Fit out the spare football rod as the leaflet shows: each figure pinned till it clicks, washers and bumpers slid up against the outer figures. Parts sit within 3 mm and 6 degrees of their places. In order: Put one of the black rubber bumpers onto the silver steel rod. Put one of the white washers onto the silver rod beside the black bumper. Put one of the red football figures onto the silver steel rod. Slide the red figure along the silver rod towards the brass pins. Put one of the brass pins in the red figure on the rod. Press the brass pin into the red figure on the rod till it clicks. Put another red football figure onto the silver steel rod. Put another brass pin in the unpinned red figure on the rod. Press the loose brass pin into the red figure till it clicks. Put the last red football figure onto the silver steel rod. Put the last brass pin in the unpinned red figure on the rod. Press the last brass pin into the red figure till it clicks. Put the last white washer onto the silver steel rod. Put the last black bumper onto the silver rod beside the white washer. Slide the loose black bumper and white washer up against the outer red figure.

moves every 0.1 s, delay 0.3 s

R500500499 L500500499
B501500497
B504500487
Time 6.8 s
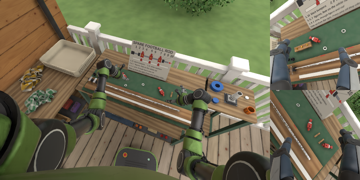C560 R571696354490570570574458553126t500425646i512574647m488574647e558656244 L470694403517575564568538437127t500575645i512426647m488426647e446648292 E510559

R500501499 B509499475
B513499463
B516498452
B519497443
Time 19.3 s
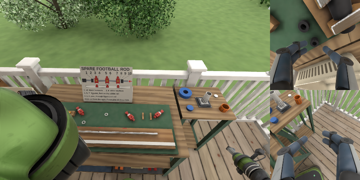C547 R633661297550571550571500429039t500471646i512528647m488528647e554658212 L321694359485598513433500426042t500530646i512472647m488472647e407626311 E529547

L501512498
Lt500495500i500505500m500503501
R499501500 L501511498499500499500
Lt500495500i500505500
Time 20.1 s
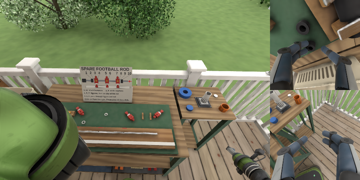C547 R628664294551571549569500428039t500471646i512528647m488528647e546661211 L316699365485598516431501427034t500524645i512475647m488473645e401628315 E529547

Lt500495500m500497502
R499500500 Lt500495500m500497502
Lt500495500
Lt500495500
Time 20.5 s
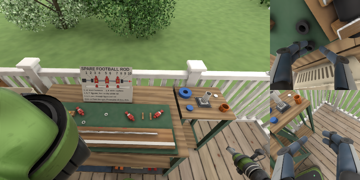C547 R628664294551571549569500428039t500471646i512528647m488528647e546661211 L316699365485598516431501427030t500518646i512472647m488471644e401628315 E529547

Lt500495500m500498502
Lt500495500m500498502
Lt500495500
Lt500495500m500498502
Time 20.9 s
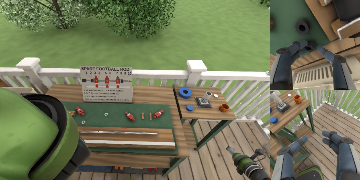C547 R633661297550571550571500429039t500471646i512528647m488528647e553658212 L320697360484598516433501425025t500512646i512472647m488470645e406625312 E529547

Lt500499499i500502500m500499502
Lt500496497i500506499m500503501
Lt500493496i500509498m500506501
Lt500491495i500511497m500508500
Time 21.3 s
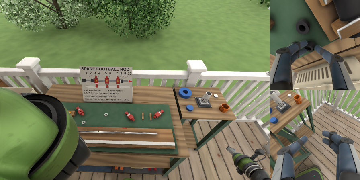C547 R633661297550571550571500429039t500471646i512528647m488528647e553658212 L320697360484598516433501425020t500507645i512472647m488469645e406625312 E529547

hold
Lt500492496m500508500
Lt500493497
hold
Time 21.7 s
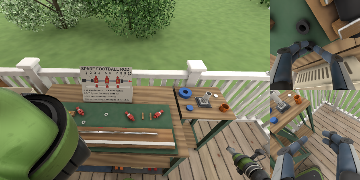C547 R628664294551571549569500428039t500471646i512528647m488528647e546661211 L316699365485598516431501427015t500504643i512475646m488470644e401628315 E529547

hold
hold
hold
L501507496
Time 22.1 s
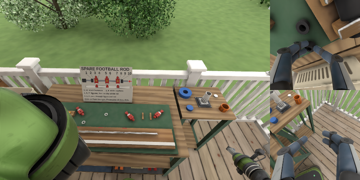C547 R633661297550571550571500429039t500471646i512528647m488528647e553658212 L320697360484598516433501425015t500504643i512475646m488470644e406625312 E529547

L501505496
L501500496
L501493496
L501481496m500510499
L500469498t500496498i500506499m500508499
L501461499t500497499i500504500m500507499
L501459500
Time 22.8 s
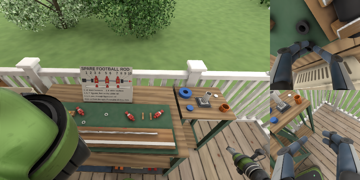C547 R633661297550571550571500429039t500471646i512528647m488528647e554658212 L320696359485598514434500425013t500503643i512477646m488471646e407626311 E529547

L501465500i500504499
L500473499t500495498
L500484499t500496498i500503499
Lt500495498i500503499
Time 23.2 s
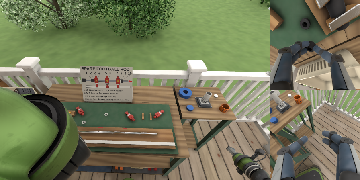C547 R633661297550571550571500429039t500471646i512528647m488528647e554658212 L320683359484598514433500425013t500504643i512477646m488472646e408627311 E529547

hold
hold
hold
B502496500
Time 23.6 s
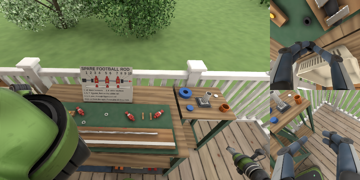C547 R633661297550571550571500429039t500471646i512528647m488528647e554658212 L320678359485598514433500425013t500504643i512477646m488472646e408627311 E529547

B508485499
B514471499
B519463499
Lt500496499m500508498 B519463499
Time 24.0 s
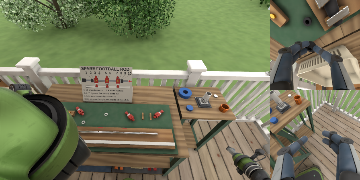C547 R635660297551570550571499429039t500471646i512528647m488528647e557658211 L322678359485598514433500425013t500504643i512477646m488472646e411627311 E529547

B515471499
B507485499
hold
Lt500494498i500503500
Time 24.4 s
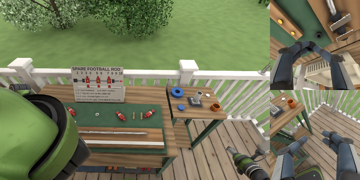C547 R631662296551571549569500428039t500471646i512528647m488528647e549658212 L319677363484598514432499427013t500504644i512477646m488472646e405627314 E528547

hold
hold
hold
hold
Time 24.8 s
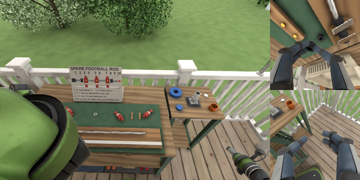C547 R627657293552571548569499427039t500471646i512528647m488528647e546655210 L317675364485598514431500427013t500504645i512477646m488472646e404624313 E529547

hold
hold
hold
hold
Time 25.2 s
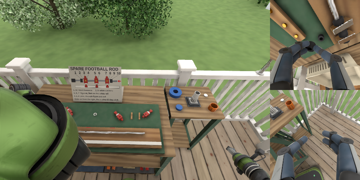C548 R625664292552571548568500426039t500471646i512528647m488528647e542661210 L315681367485598514430500428013t500504645i512477647m488472646e401631315 E529547

L510500498500502501500
L520500497501504503500
L538501495501507505500
L553501494501509507500
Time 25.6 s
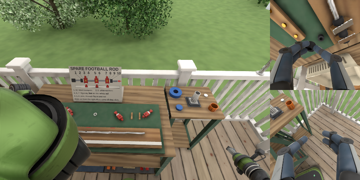C548 R625664292552571548568500426039t500471646i512528647m488528647e543661210 L316681367485598514430500429013t500504645i512477647m488472646e402631315 E529547

L566501493501512508500t500493496i500504499m500510497
L572501491500513507500t500492496i500505499m500511497
L575501491499515506500t500491496i500506499m500512497
L576501491497515504500
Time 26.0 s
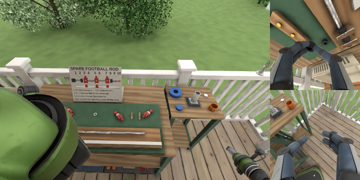C548 R626664292552571548568500426039t500471646i512528647m488528647e543661210 L331681365480596517424495435013t500504644i512477647m488472646e416645307 E529547

L576501492494516502500m500513496
L575501492492517501500
L575501492489518499500
L574501493486519497500
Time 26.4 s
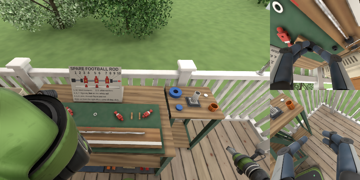C548 R625664292552571548568500426039t500471646i512528647m488528647e543661210 L356681362477596518414489449012t500503644i512478647m488472646e434656296 E529547

L573501493483519496500
L570501494481519495500
L565502495478519494500
L559501496475519494500
